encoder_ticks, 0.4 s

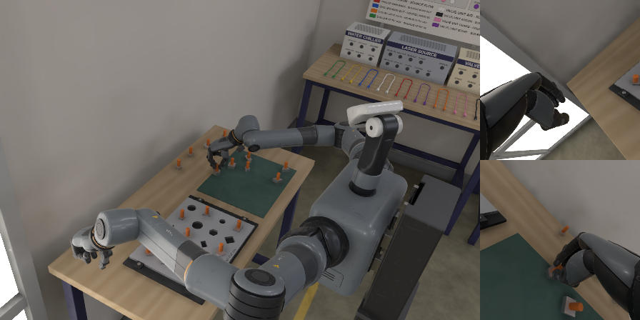R joints 45 65 -52 104 56 -54 33, 643 -225 43, 0 -1 -100, 95 32 -1, 5, tips 17 35 123, 24 56 124, 6 57 124, -13 40 65. L joints 50 119 -57 120 94 -41 26, 522 456 187, 0 0 -100, -100 0 0, 23, tips 17 -27 124, 25 -66 125, 6 -66 124, -13 -40 66. Torso joints 635. Base. Camera -109 901 1043, 41 -71 -58, -82 -56 10
2563,2791,1454,3234,2681,1435,2424,5,17,35,123,24,56,124,6,57,124,-13,40,65,2618,3401,1402,3413,3121,1584,2339,23,17,-27,124,25,-66,125,6,-66,124,-13,-40,66,635,0,0,2048

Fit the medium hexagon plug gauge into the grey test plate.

2578,2807,1471,3257,2705,1408,2426,0,17,42,121,24,53,123,6,53,123,-13,40,61,2618,3403,1401,3414,3122,1585,2338,23,17,-27,124,25,-66,125,6,-66,124,-13,-41,66,635,0,0,2048
